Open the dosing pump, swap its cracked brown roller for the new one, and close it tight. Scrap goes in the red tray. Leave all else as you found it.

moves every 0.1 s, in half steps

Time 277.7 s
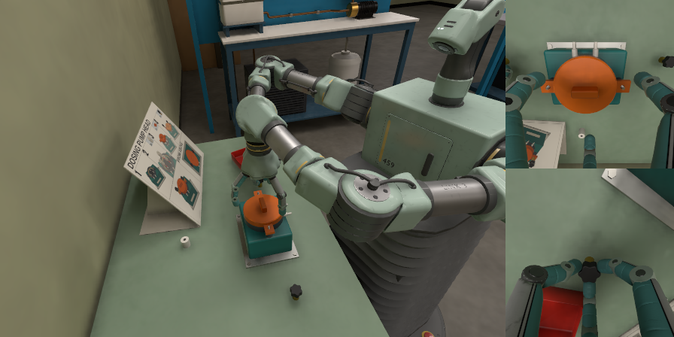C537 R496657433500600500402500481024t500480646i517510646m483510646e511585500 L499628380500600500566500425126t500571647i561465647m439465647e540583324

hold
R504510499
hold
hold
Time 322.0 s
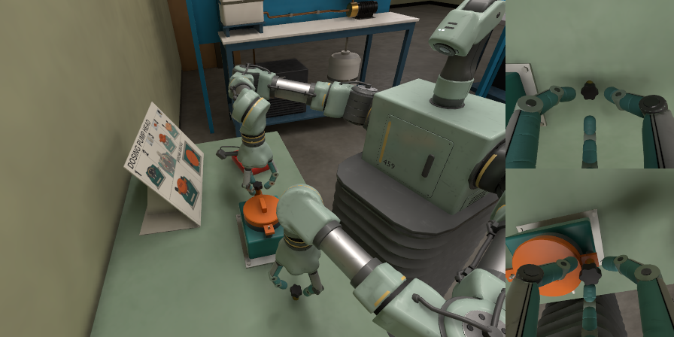C537 R496633398500600501541499591038t500473647i524513646m476513647e492580467 L516651332500600500564500423044t500530647i526485647m474485647e563602280

R503496500499338498500
R503496500499338498500
R503498500499338498500
R503496500499340498500
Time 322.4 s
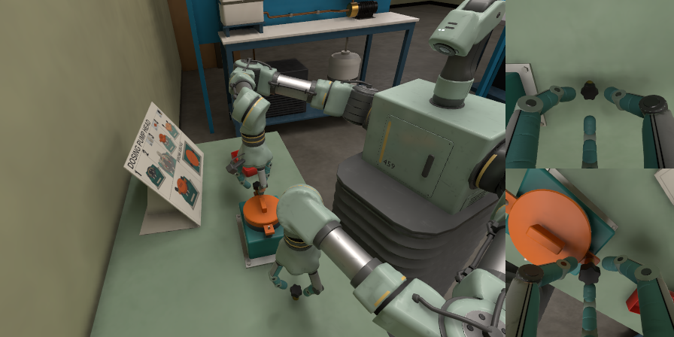C537 R496633398501600501456500590038t500473647i524513646m476513647e493577467 L516651332500600500564500423044t500530647i526485647m474485647e563602280

R503496498499338498500
R502496499500338500500
R502498499500338500500
R503498500498340501500
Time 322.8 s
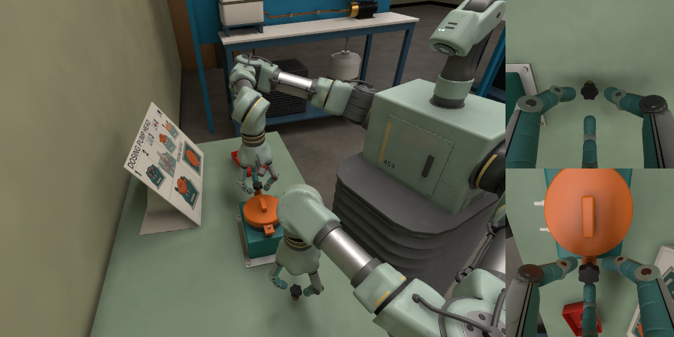C537 R495633398500600501403500523038t500473647i524513646m476513647e494573467 L516651332500600500564500423044t500530647i526485647m474485647e563602280

R504496499499340498500
R504496499499346498500
R502496499500386500500
R502498499500434500500
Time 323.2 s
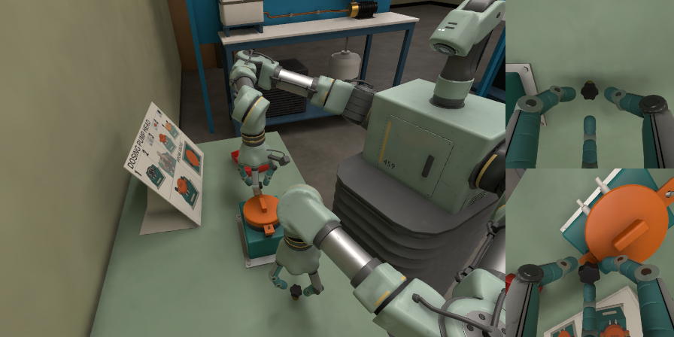C537 R496633398500600500413500450038t500473647i524513646m476513647e494570468 L516651332500600500564500423044t500530647i526485647m474485647e563602280

hold
hold
hold
hold
Rt500505500i497498500m504498500
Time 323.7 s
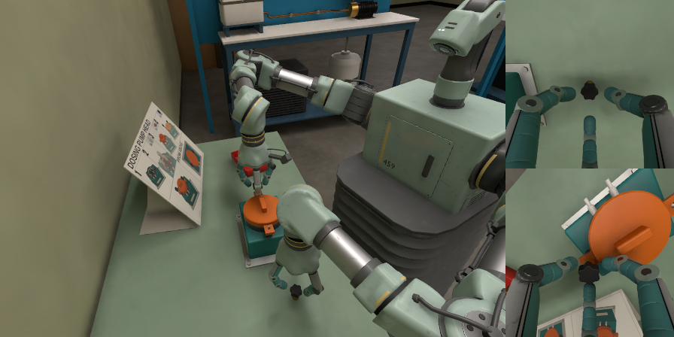C537 R495633398500600500417501444038t500473647i524513646m476513647e494570468 L516651332500600500564500423044t500530647i526485647m474485647e563602280

Rt500513500i490494500m511494500
Rt500513500i490494500
Rt500502499i495497500m505497500
R502498499t500506495i495497496m506496495
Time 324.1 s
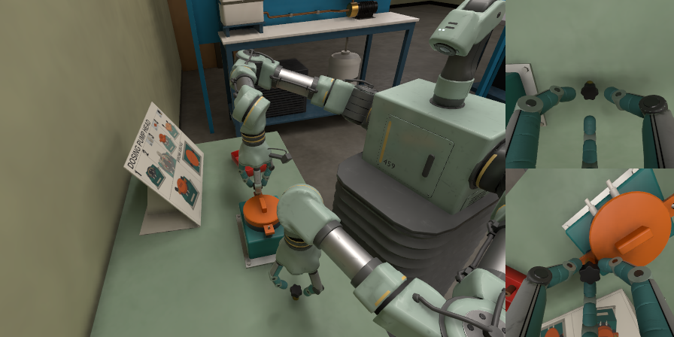C537 R496633398500600500417501444027t500479649i519511648m482511648e494570468 L517651332500600500564500423044t500530647i526485647m474485647e563602280

Rt500511493i489493492m512492491
Rt500515493i485492491m515491490
Ri486492492
R503494498500508500500t500512495i489494494m511493494
